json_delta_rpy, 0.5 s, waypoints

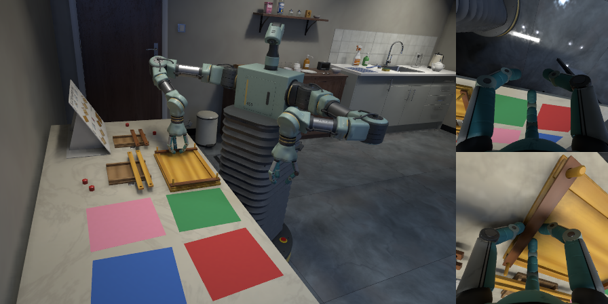R 358 -276 30, -1 0 -100, 50 87 0, 26, tips 0 -23 147, 17 11 146, -16 11 146. L 380 296 117, 0 0 -100, -26 97 0, 42, tips 0 29 147, 25 -15 147, -25 -14 147. Base. Camera 1347 702 693, -75 -51 -43, -59 80 9

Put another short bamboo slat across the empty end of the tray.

{"right": {"position": {"x": 18.4, "y": 0.6, "z": 49.6}, "rotation": {"roll": 0.0, "pitch": 0.1, "yaw": 6.9}, "grip": 0.29, "thumb": {"thumb_x": 0.0, "thumb_y": -6.5, "thumb_z": -0.1}, "index": {"index_x": 7.4, "index_y": 3.7, "index_z": 0.2}, "middle": {"middle_x": -7.9, "middle_y": 3.8, "middle_z": 0.2}}, "left": {"thumb": {"thumb_x": 0.0, "thumb_y": 0.3, "thumb_z": 0.2}, "index": {"index_x": -0.5, "index_y": 0.1, "index_z": -0.1}, "middle": {"middle_x": 0.0, "middle_y": 0.3, "middle_z": -0.1}}, "base": {"forward": 0.1, "left": 0.0, "turn_left": 0.0}}
